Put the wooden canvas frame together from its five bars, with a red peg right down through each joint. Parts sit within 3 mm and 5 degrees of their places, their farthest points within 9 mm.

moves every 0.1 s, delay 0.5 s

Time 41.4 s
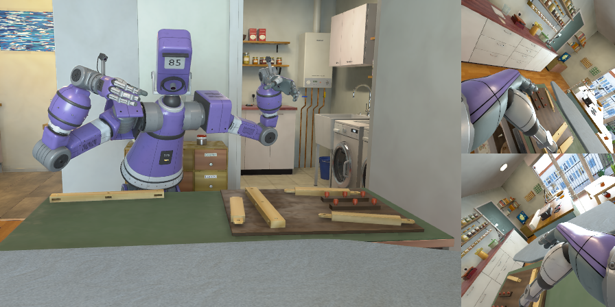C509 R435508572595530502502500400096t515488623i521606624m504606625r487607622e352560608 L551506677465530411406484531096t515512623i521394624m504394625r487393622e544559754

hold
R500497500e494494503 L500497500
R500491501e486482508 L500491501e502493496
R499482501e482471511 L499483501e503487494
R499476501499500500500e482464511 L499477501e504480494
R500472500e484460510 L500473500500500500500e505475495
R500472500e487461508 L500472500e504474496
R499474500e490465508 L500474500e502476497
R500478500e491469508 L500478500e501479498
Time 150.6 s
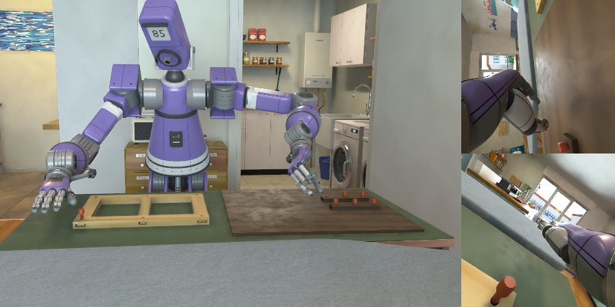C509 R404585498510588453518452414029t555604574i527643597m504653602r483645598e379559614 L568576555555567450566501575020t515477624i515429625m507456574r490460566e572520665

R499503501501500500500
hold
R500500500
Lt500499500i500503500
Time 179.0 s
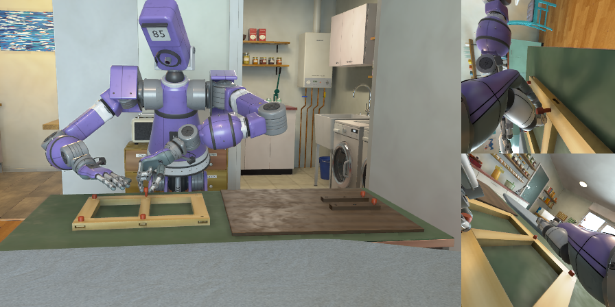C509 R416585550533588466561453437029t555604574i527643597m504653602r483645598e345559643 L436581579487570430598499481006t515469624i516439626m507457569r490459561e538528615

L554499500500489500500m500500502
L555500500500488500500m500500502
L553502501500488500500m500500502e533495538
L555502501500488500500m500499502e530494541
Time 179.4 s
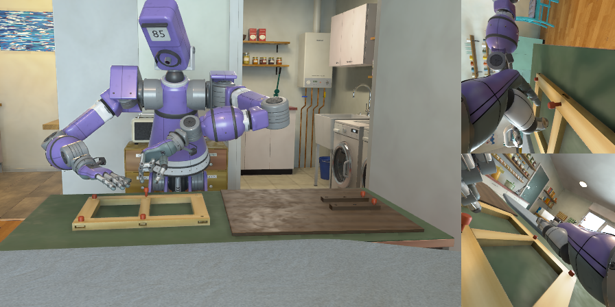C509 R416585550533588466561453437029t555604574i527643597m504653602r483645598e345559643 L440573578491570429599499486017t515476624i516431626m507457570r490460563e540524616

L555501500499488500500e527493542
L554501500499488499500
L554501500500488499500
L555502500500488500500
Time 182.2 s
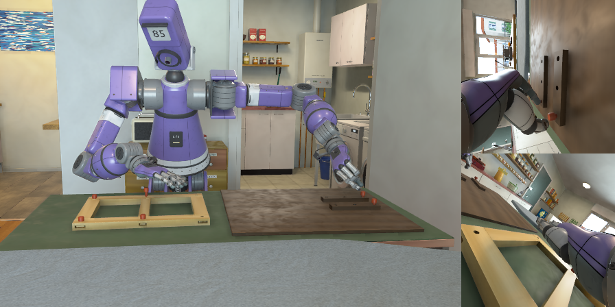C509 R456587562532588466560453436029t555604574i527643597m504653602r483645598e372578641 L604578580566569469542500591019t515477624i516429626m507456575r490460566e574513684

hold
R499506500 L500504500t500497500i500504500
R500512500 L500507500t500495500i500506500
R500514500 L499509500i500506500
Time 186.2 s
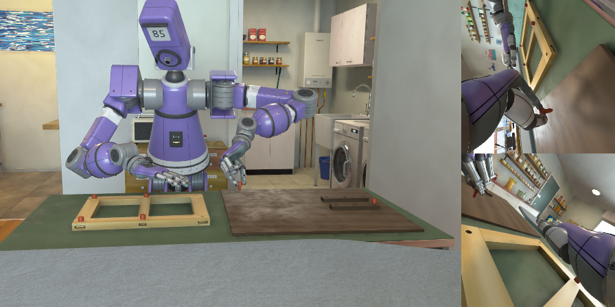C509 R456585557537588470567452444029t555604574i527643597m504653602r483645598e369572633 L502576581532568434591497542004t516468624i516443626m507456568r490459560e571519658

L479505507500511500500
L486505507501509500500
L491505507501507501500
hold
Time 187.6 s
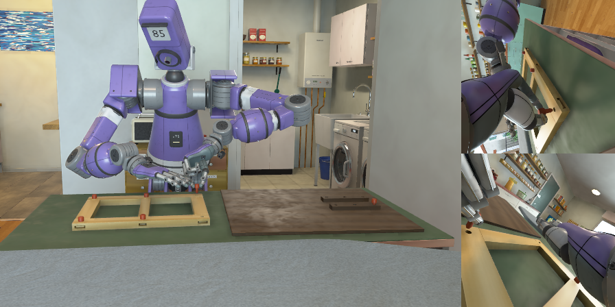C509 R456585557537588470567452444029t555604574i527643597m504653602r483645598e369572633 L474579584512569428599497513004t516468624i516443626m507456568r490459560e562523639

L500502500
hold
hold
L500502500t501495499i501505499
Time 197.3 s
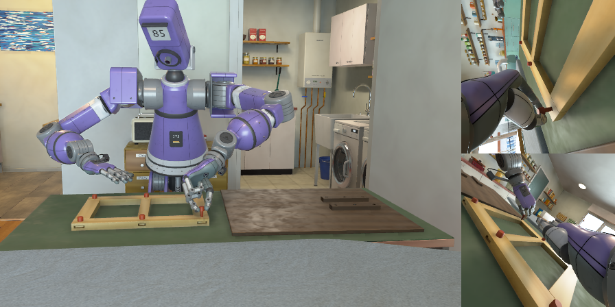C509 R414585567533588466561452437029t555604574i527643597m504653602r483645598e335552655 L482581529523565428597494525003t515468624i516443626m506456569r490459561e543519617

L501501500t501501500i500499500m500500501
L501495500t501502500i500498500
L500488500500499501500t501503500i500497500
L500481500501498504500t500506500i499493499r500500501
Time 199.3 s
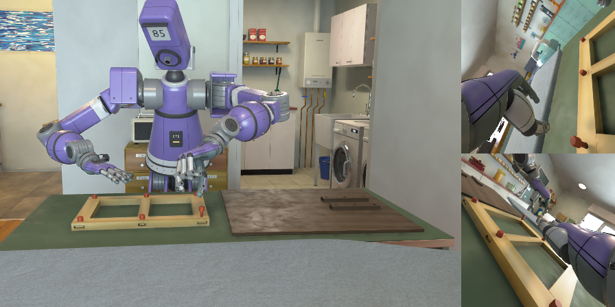C509 R414585567533588466561452437029t555604574i527643597m504653602r483645598e335552655 L475567519500586449572536560026t515481624i515425626m506456574r490460566e538519614

L495502491502495507500
L497501495501497504500
L499500499500499501500
hold
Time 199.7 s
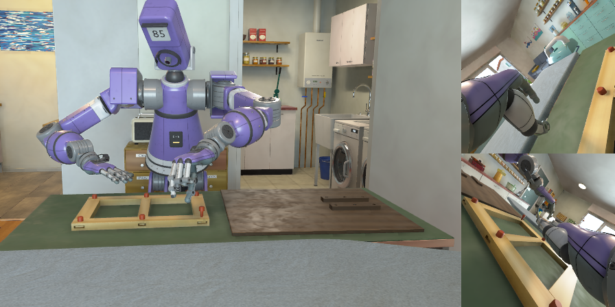C509 R414585567533588466561452437029t555604574i527643597m504653602r483645598e335553654 L469569511484589456550545574026t515481624i515425626m506456574r490460566e529525610

hold
hold
Lt515492501i500489500m500501504r500500502
Lt539474493i500467495m498491530r500501516
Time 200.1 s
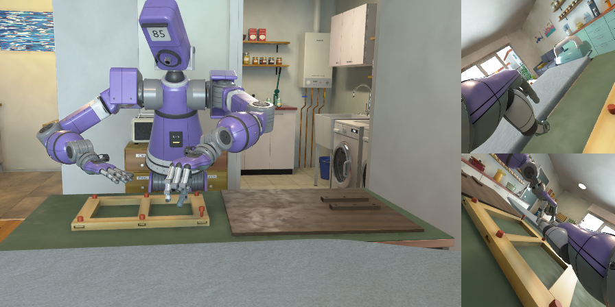C509 R414585567533588466561452437029t555604574i527643597m504653602r483645598e335553654 L467570507478588458540547579026t515481624i515425626m506456574r490460566e526527609

Lt550453478i506447484m497449551r497475547
Lt536440462i509449476m498404531r494424546
Lt502438455i509471482m500407499r493403516
Lt491461469i507488490r496422483
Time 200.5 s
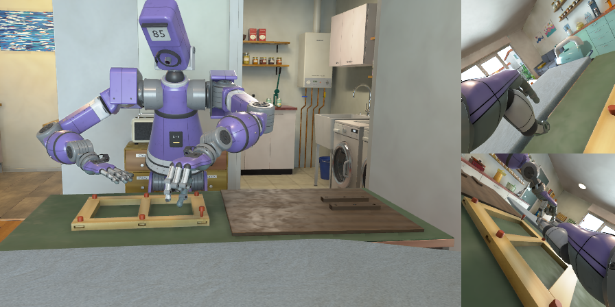C509 R414585567533588466561452437029t555604574i527643597m504653602r483645598e335553655 L467569508479588458540547579025t516481624i515425626m506456574r490460566e526527609

Lt485481486i504492492
Lt491495499m500492493
L500501500m500494495r500497497
L500506500m500495495
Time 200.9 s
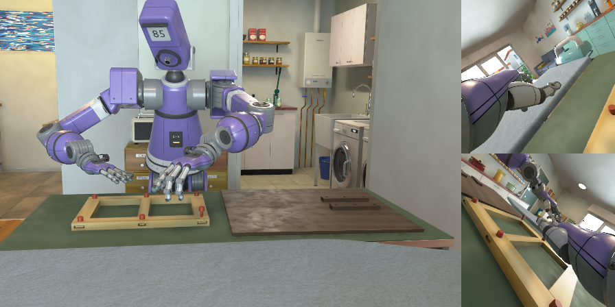C509 R414585567533588466561452437029t555604574i527643597m504653602r483645598e335553655 L467570508479588458540547579036t573426596i521367607m503385625r485412621e526527609

L500512500
L500516500t499500499
L500518500
L500520500
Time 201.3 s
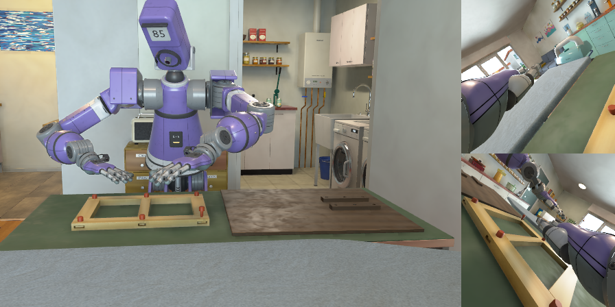C509 R414585567533588466561452437029t555604574i527643597m504653602r483645598e335553655 L467570508479588458540547579029t557397575i527357597m504348604r483356598e526527609

L500520500t501500500
L500521500t500499500
L500520499
L500520500
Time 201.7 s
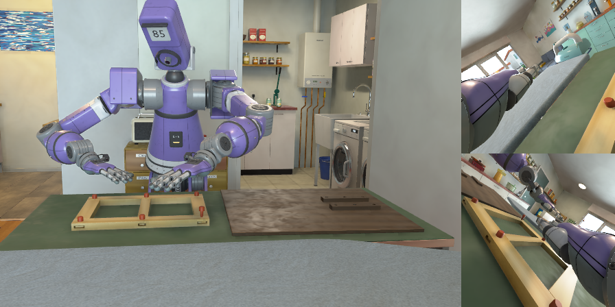C509 R414585567533588466561452437029t555604574i527643597m504653602r483645598e335553655 L467576508478588458540547579030t555396574i527357597m504346602r483355598e525531609

L501519500t501500500
L500519500
L500519500t499500500
L500516500499500500500t497499500
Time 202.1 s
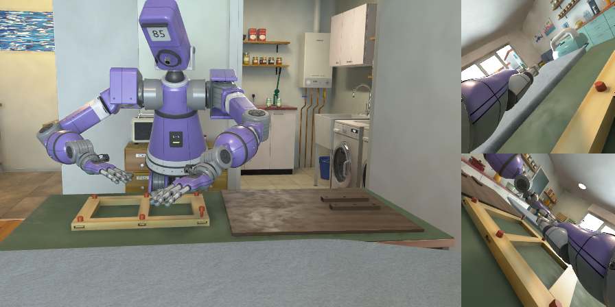C509 R414585567533588466561452437029t555604574i527643597m504653602r483645598e335553655 L467584508479588458540547579030t556396574i527357597m504346602r483355598e523534609

L500512499
L500511499499500501500t499500500
L500513500499500501500t501501500
L500518500498500502500
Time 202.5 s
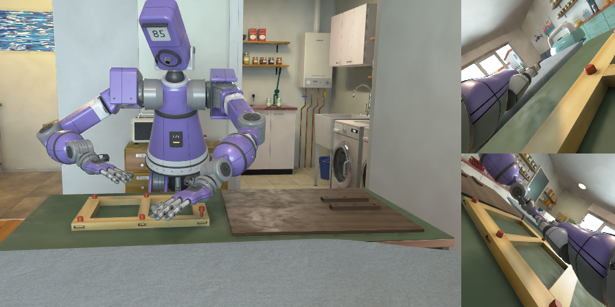C509 R414585567533588466561452437029t555604574i527643597m504653602r483645598e335553655 L467593508479588458540547578030t557396574i527357597m504346602r483355598e518538609

L500522499496500503500
L500521498494500503500
L500519499494500504500
L500519500
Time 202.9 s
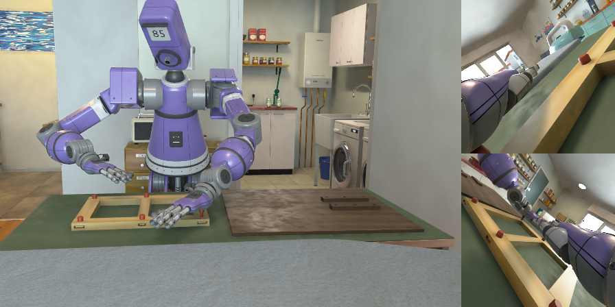C509 R414585567533588465561452437029t555604574i527643597m504653602r483645598e335552655 L467596507479588458540548578029t554396574i527357597m504346602r483355598e515537608

L500518500
L500512500496500504500
L500506501497500504500
L500494500497501504500
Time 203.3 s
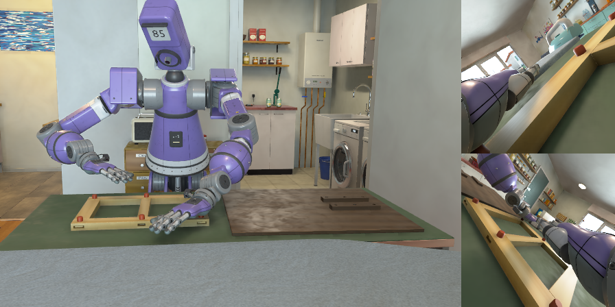C509 R414585567533588465561452437029t555604574i527643597m504653602r483645598e335552655 L467599507479587456540549577030t555396574i527356597m504346602r483355598e512538608

L500482500498501503500
L502471504498500502500
L507469512
L516471522
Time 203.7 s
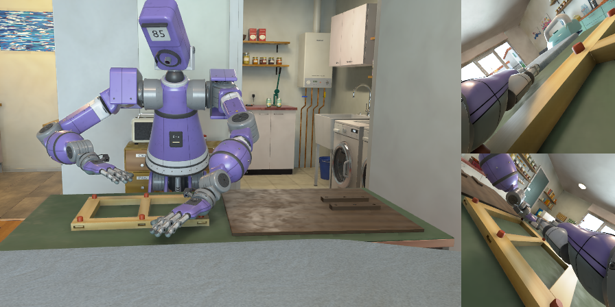C509 R414585567533588466561452437029t555604574i527643597m504653602r483645598e335553655 L467601508480589459541545579030t555396574i527356597m504346602r483355598e513538608

L518474531
L518479533
L515483530
L510489522
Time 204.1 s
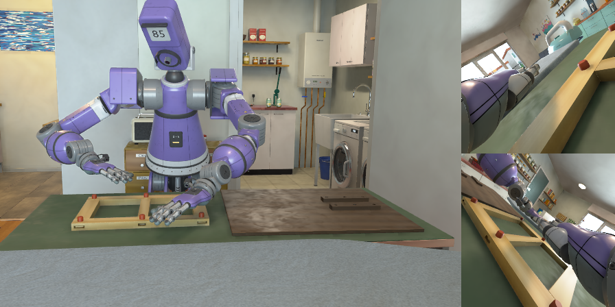C509 R414585567533588466561452437029t555604574i527643597m504653602r483645598e335553655 L468591511479589459541546579030t555396574i527356597m504346602r483355598e523540612

L505494514
L502498507
L500499502
L500500500500500500500
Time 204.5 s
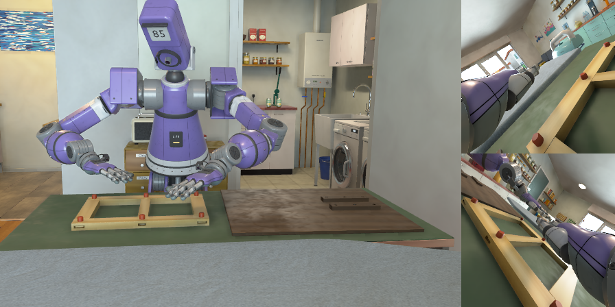C509 R414585567533588466561452437029t555604574i527643597m504653602r483645598e335552654 L476581524479588458540547578030t555396574i527356597m504346602r483355598e540543623

hold
hold
hold
hold
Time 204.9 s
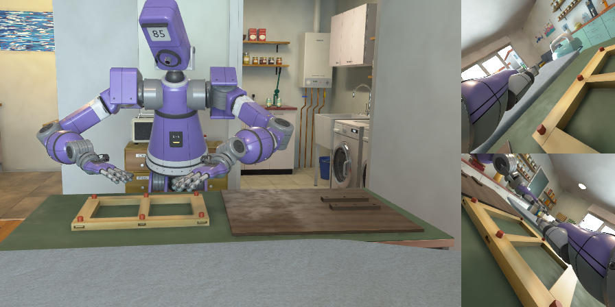C509 R414585567533588466561452437029t555604574i527643597m504653602r483645598e335552654 L477579528478588458540547578030t555396574i527356597m504346602r483355598e543543626

hold
hold
hold
hold
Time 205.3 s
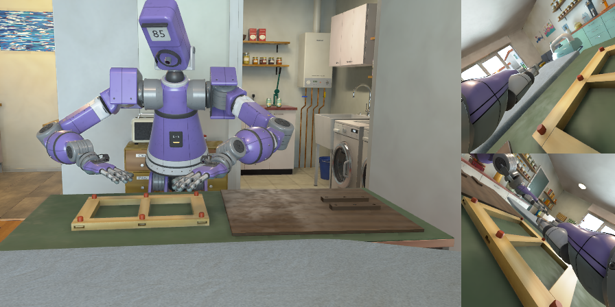C509 R414585567533588466561452437029t555604574i527643597m504653602r483645598e335552654 L478579527478588458540547578030t555396574i527356597m504346602r483355598e543543626

hold
hold
hold
hold
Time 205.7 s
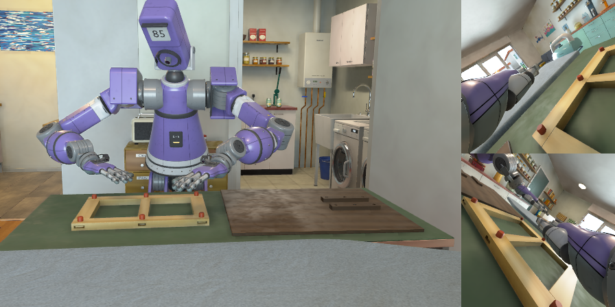C509 R414585567533588466561452437029t555604574i527643597m504653602r483645598e335552655 L477579527478588458540547578030t555396574i527356597m504346602r483355598e543543626

done
